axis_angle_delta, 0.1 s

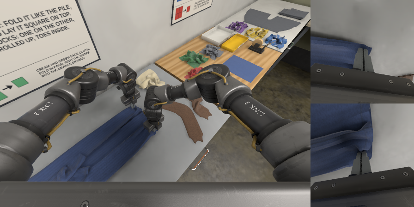R 449 7 836, 0 0 -100, 68 -73 0, 2. L 613 149 837, 0 0 -100, 66 -75 0, 2. Base. Head 0 54. Camera 122 0 1552, 58 0 -81, 0 -100 0

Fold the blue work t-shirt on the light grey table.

right position: 0.0 0.1 -0.2; rotation: 0.15 0.98 -0.11 0.1; gripper: 0.0
left position: -0.1 0.1 -0.3; rotation: 0.53 0.84 0.11 0.2; gripper: 0.0
base: 0.0 0.0 0.0
head: 0.1 0.0
